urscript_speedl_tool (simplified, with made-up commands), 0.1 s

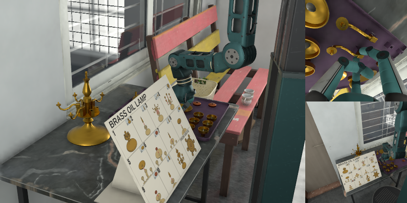R 93 679 1429, -34 93 15, -85 -37 37, 27, tips 0 30 106, 16 9 152, -15 9 153. Base. Camera 718, 1 40 92, 100 -3 0

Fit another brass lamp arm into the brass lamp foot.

speedl(in_tool([0.000, 0.000, 0.000, 0.00, 0.00, 0.00]), a=5)
rq_move(209)
set_thumb([0.000, 0.000, 0.000])
set_index([0.000, 0.000, 0.000])
set_middle([0.000, 0.000, 0.000])
set_base([0.000, 0.000, 0.00])
